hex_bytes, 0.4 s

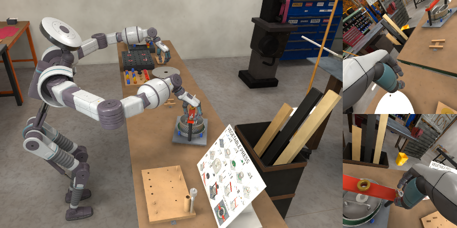R 147 921 1415, 3 100 5, 93 -1 -35, 33, tips 21 31 154, 30 84 154, 5 84 155. L -47 914 2262, 0 100 1, -89 0 45, 16, tips 21 -40 153, 30 -76 155, 6 -76 155. Base. Camera 1107, 1 54 84, 100 -3 0

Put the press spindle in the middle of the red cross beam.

80D8046D3800800800BA4800800800800800800800800800800800800800800800DDC800800800800800800800800800800800800
